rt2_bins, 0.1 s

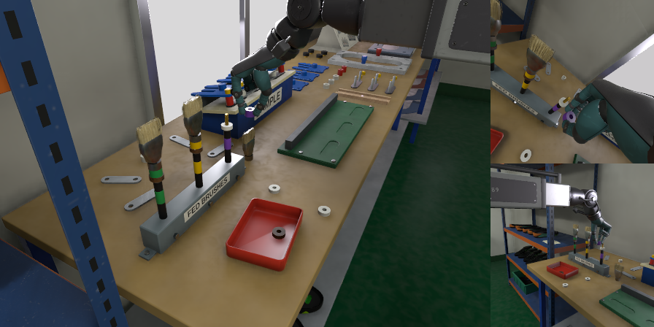R 708 -63 190, 0 0 -100, 100 0 0, 15, tips 15 32 122, 24 60 122, 6 62 123, -8 29 64, -17 31 57. Camera 382 533 480, 42 -74 -53, -87 -49 0

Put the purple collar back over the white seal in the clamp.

0 138 130 131 128 128 128 255 128 128 128 128 128 128 128 128 128 128 128 128 128 128 128
